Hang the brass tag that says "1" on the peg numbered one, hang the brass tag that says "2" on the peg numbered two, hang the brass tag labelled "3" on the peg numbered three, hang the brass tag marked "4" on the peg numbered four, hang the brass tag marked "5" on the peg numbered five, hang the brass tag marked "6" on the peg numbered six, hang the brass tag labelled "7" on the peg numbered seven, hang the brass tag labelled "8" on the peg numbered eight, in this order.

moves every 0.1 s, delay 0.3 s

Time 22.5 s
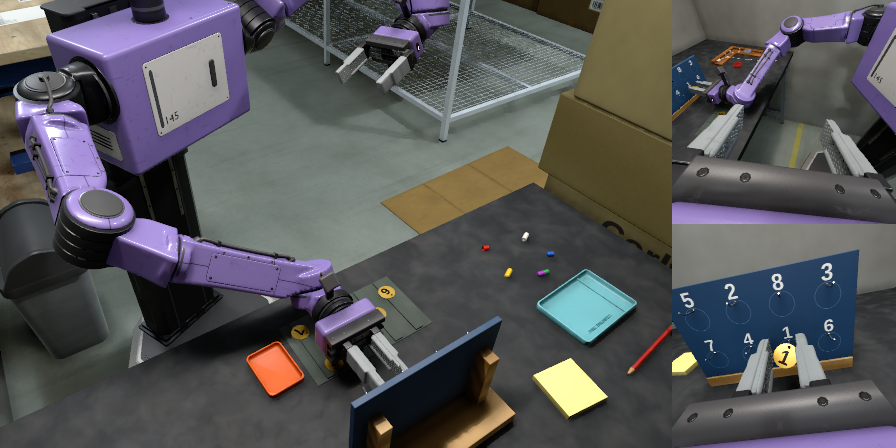C540 R521658351554502416416500446030e418618387 L512605475437537432432514572094e507572585

R503503496
R503503496
R503502495
R502502496
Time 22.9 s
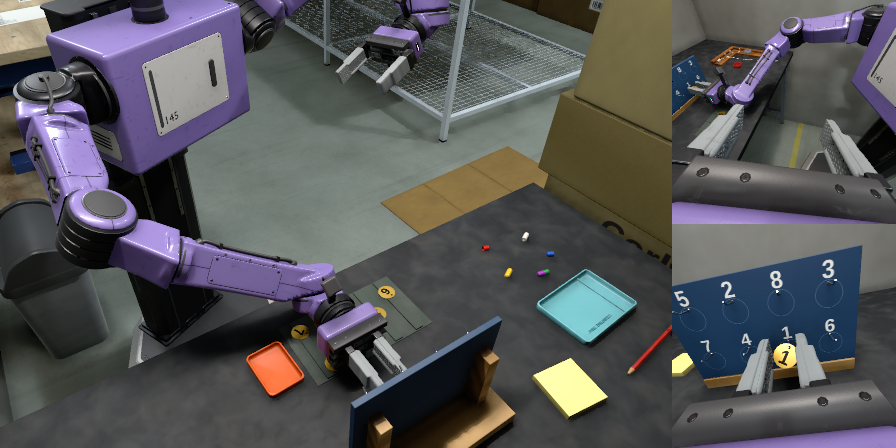C540 R522659349554502416416500446030e418618387 L512605475437537432432514572094e507572585

hold
hold
R500500499
hold
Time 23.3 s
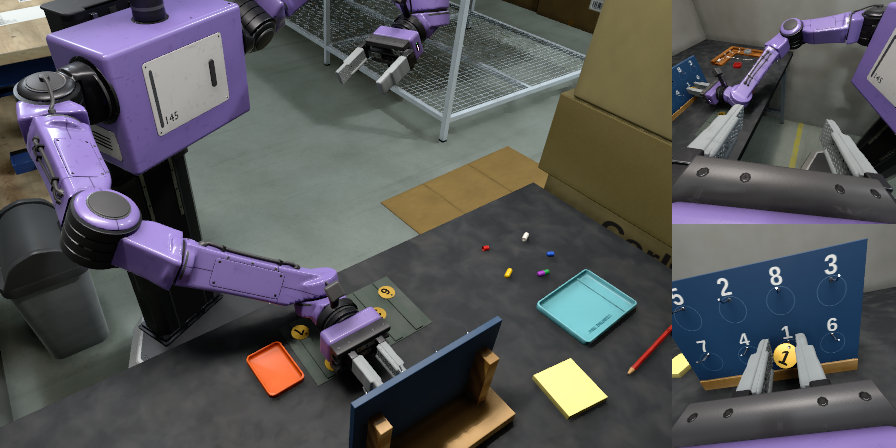C540 R523659348554502416416500446030e419619388 L512605475437537432432514572094e507572585

hold
R500500500500500500509
hold
hold
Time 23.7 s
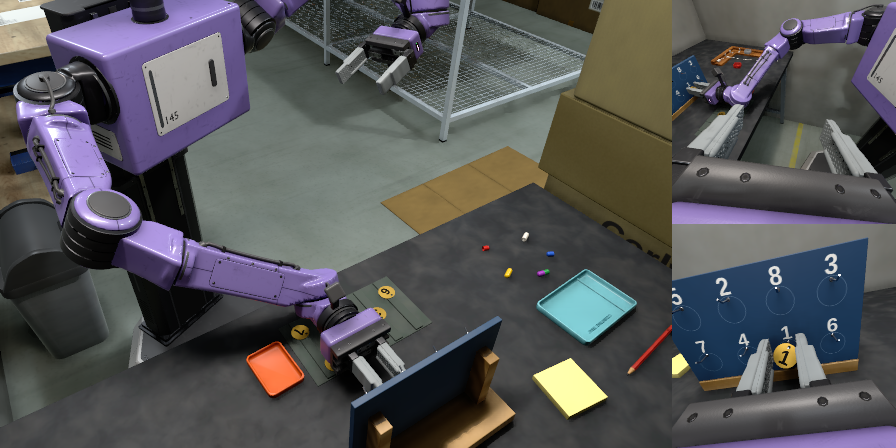C540 R523659348554502416416500446030e419619388 L512605475437537432432514572094e507572585

hold
hold
hold
hold
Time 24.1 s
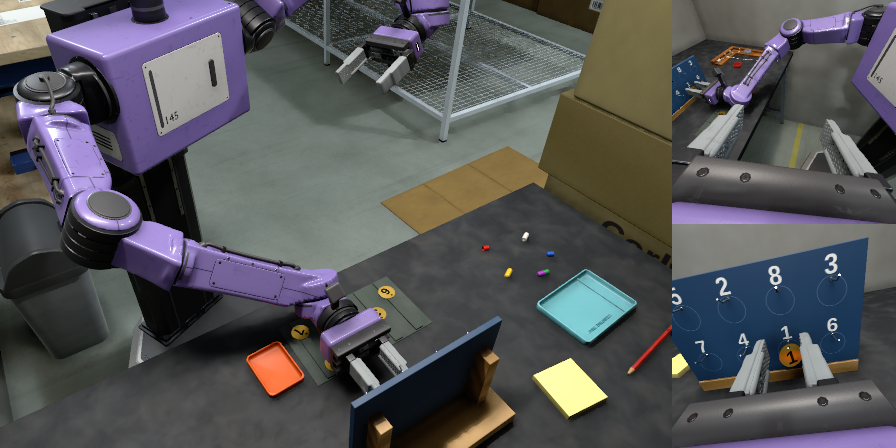C540 R523659348554502416416500446039e419619388 L512605475437537432432514572094e507572585

hold
hold
hold
hold
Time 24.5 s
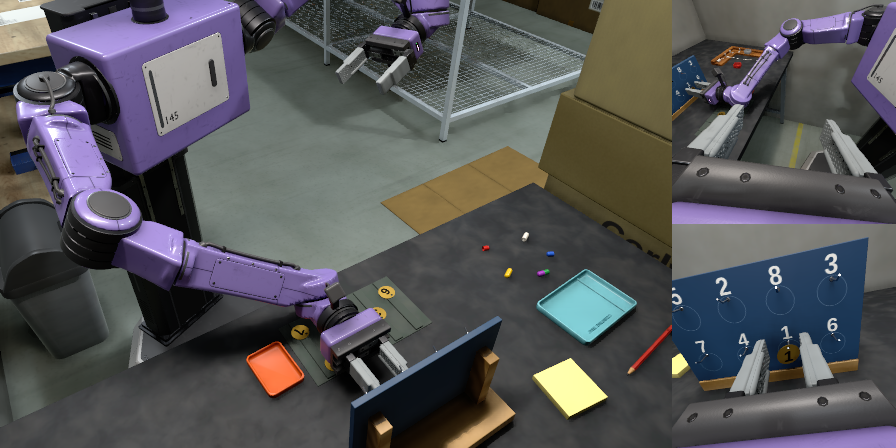C540 R523659348554502416416500446039e419619388 L512605475437537432432514572094e507572585

R496500506506500504500
R491500514512500508500
R484499526518500511500
R478501536520500512500
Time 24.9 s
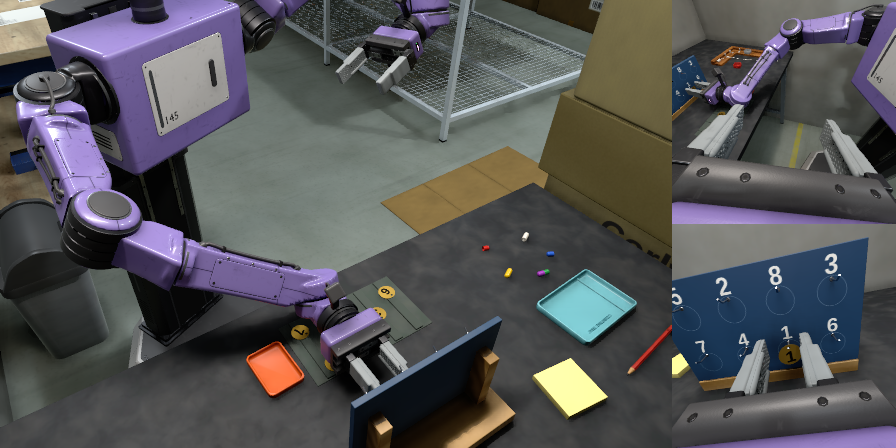C540 R523659348554502416416500446039e419619388 L512605475437537432432514572094e507572585

R473502545521500513500
R471504549521500514500
R470506551521500514500
R470509551521501514500e489492495
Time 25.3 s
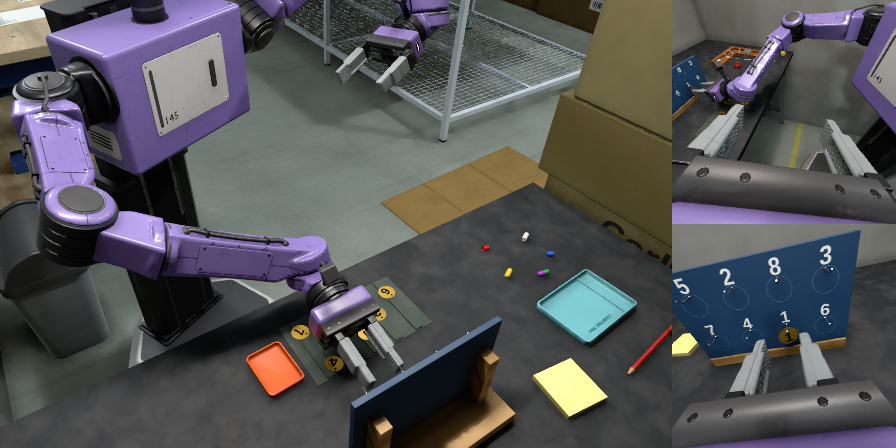C540 R517660357553525419416500445039e414614384 L512605475436537432432514572094e507572585

R472513547521501514500
R476516541521500514500
R483517528519500512500
R489516517516500510500
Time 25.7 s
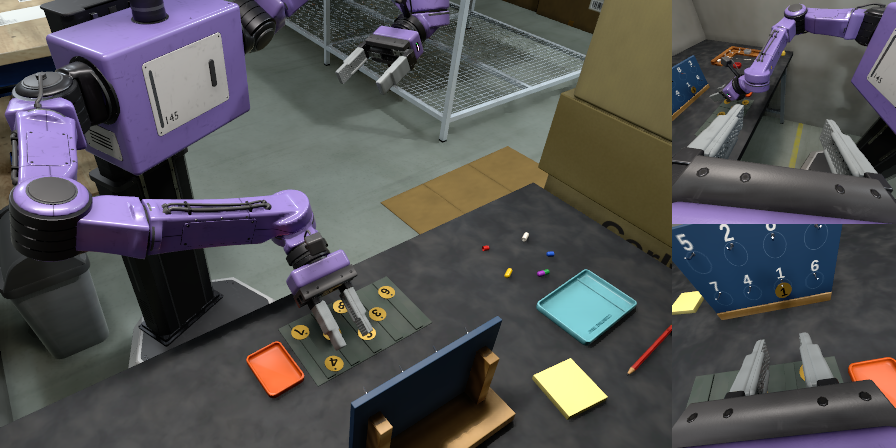C540 R507662374547552429416500446039e408609381 L512605475436537432432514572094e507572585

R495512508510500507500
hold
hold
hold
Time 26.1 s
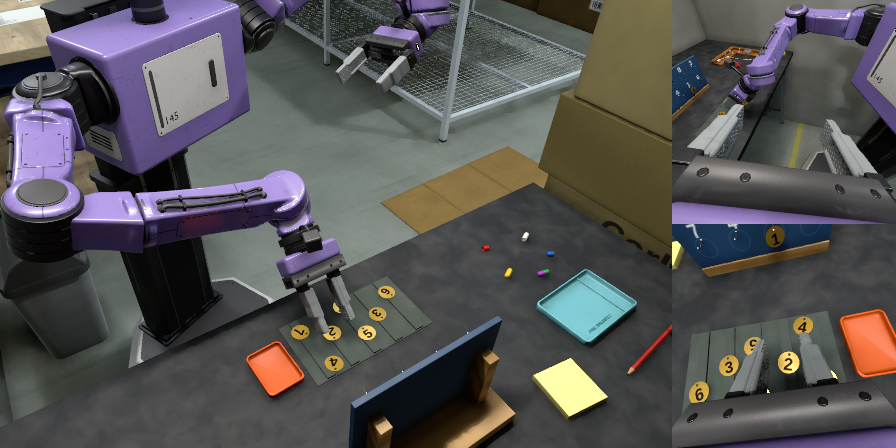C540 R501667384538572442416500446039e407609380 L512605475437537432432514572094e507573585

hold
R500506501
R500512501
R500514501
R500511501500500500497
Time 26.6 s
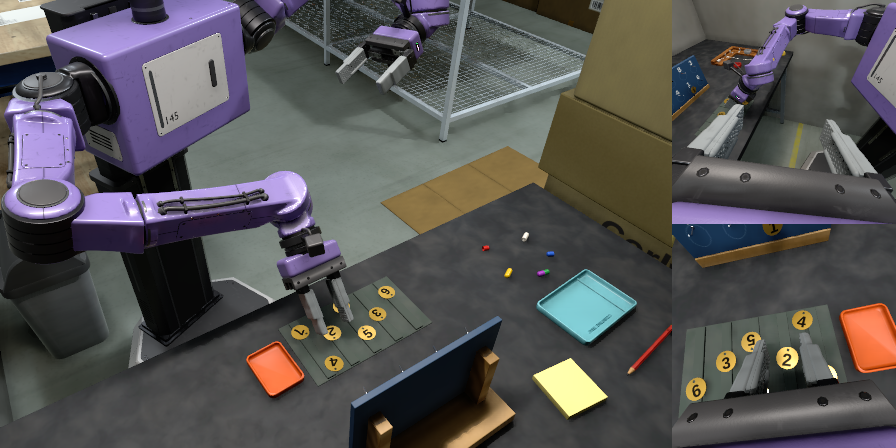C540 R501668384536574444416500446039e407609381 L512605475437537432432514572094e507573585

R500507500500500500496
R499504500
R499502500500500500497
hold
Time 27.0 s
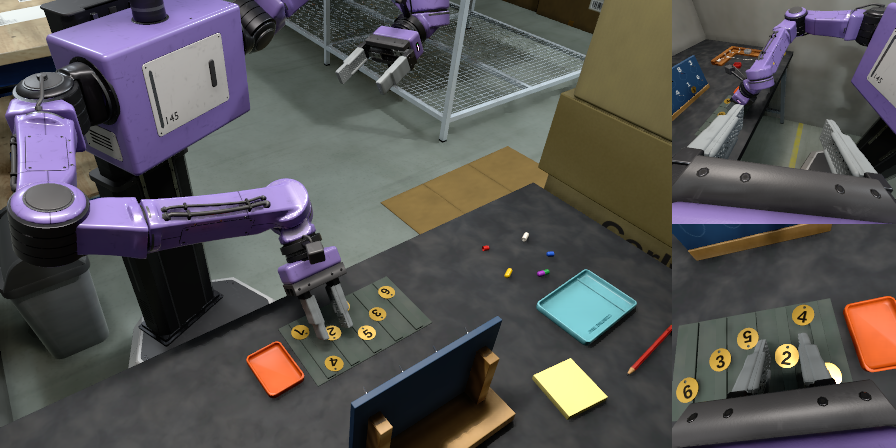C540 R501673385536574444416500446035e407611381 L512605475437537432432514572094e507573585

R500501500500500500497
hold
hold
R502490499494500495500
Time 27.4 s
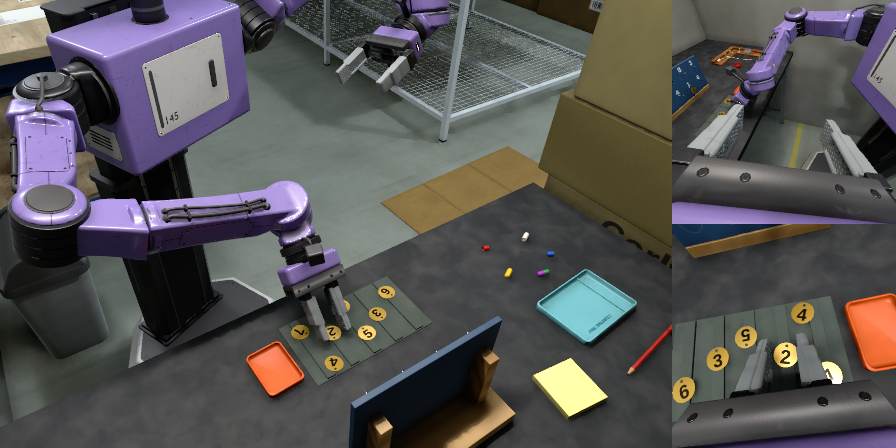C540 R501673385536574444416500446030e408612381 L512605475437537432432514572094e507573585

R506479496487500491500
R515465490481500487500
R525457484479500487500
R535453476479500487500
R542453470479500487500
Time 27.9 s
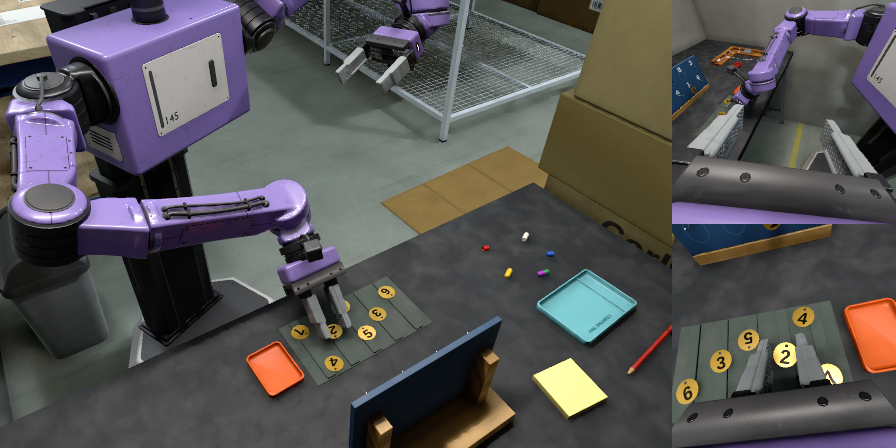C540 R502671384539569439416500446030e408611381 L512605475437537432432514572094e507573585

R546456465479500486500
R547460463479500486500
R543468464479500486500
R536476467479500487500
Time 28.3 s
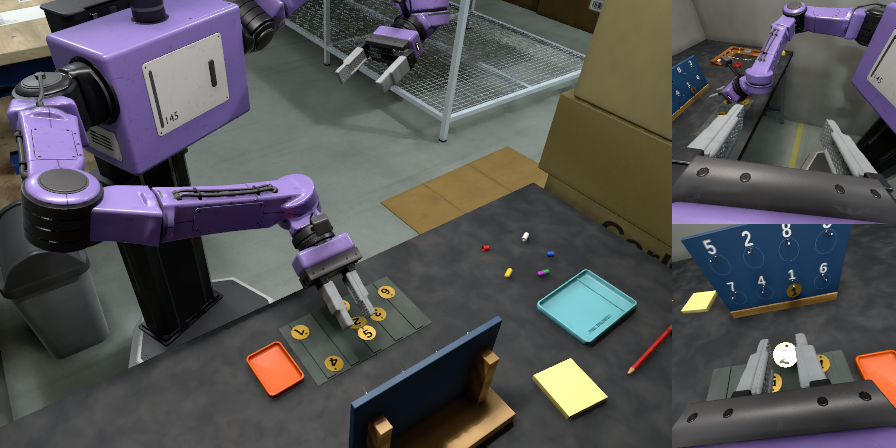C540 R512656377548545425416500446030e413606383 L512605475437537432432514572094e507573585

R526486474479500487500
R517493482481500488500
R508498491487499491500
R503499496493499495500
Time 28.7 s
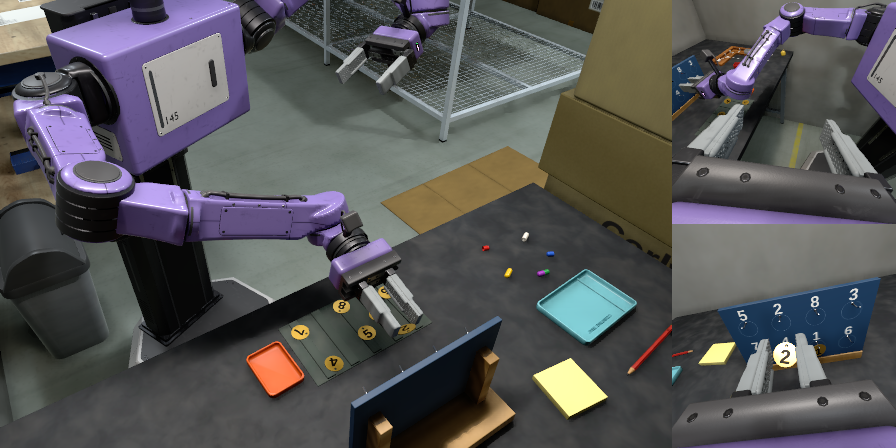C540 R527644364553517417416500446030e422607388 L512605475437537432432514572094e507573585

hold
hold
hold
R501501498
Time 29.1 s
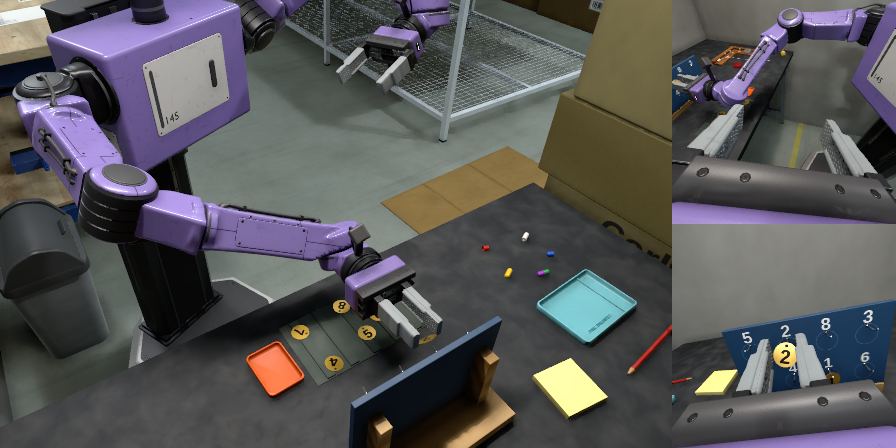C540 R532641359554496416416500446030e426610391 L512605475437537432432514572094e507573585

R503501497
R503502496
R503502496
R502502495
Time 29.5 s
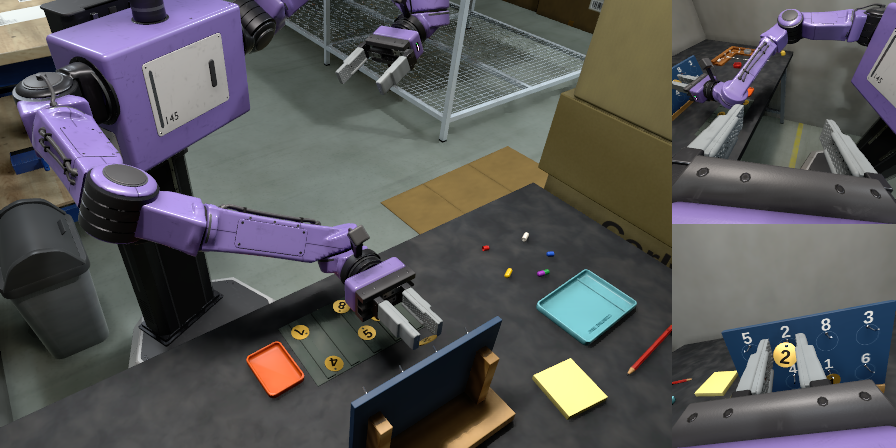C540 R532642359554495416416500446030e426611391 L512605475437537432432514572094e507573585

R502502495
R503503495
R503503495
R503503496
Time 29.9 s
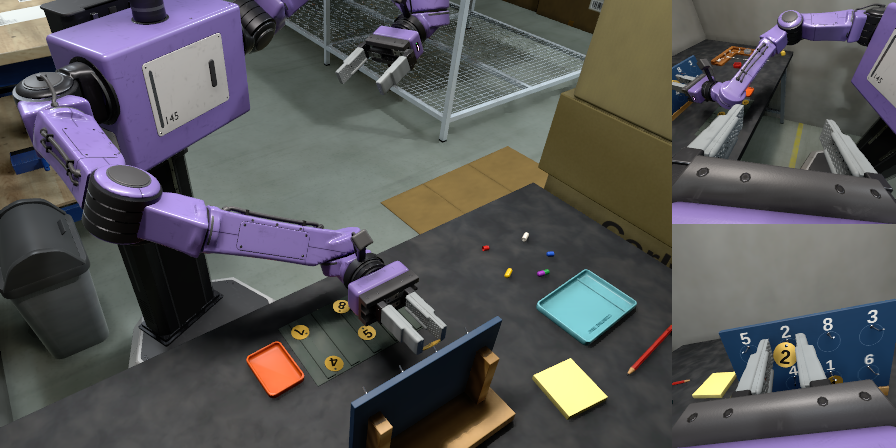C540 R533642358554495416416500446030e427611392 L512605475437537432432514572094e507573585

R502502497
R501501498
R501500499
hold
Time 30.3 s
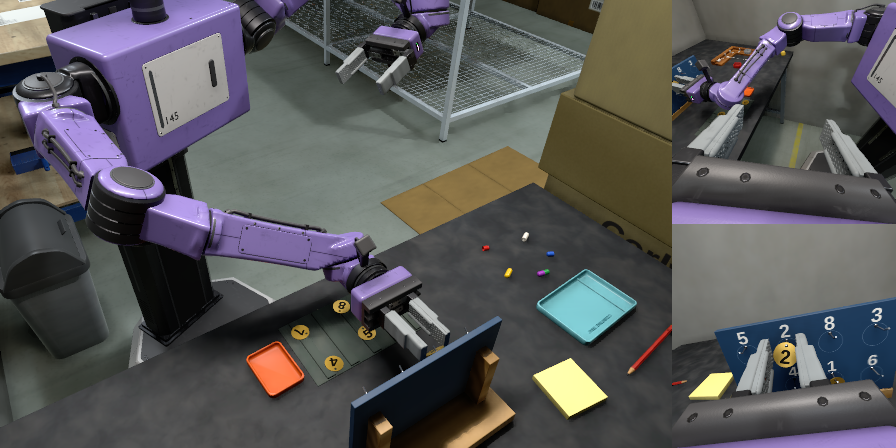C540 R534643356554495416416500446030e428612393 L512605475437537432432514572094e507573585

hold
hold
R500500500500500500509
hold
hold
